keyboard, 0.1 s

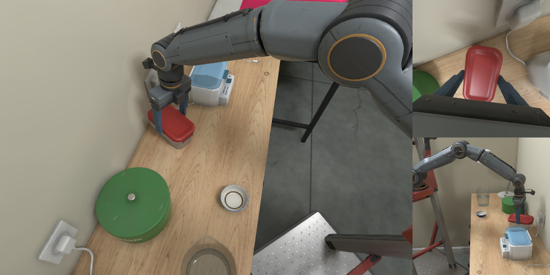R -122 648 522, -11 99 -1, 68 8 73, 97. Camera 728, 0 82 57, 100 0 0

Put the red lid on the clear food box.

> a2 f1 s2 q1 l1 x5
